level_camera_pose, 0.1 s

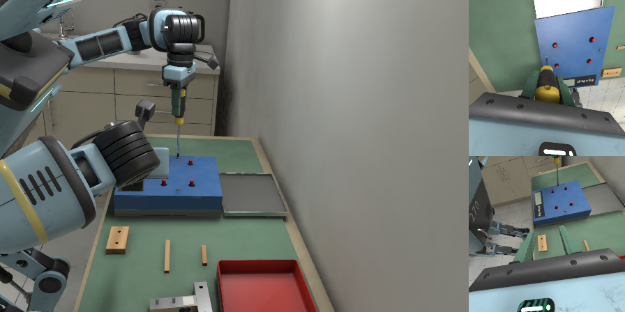R -145 356 645, -11 56 82, 99 -1 14, 48. L -116 362 1013, 0 100 -1, -24 -1 -97, 33. Base. Camera 1393, 4 43 90, 100 -9 0
R464589411489556582599499514048 L471591503500600499476499403033 B500500500

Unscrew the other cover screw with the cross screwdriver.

L471592503500600499527499404000
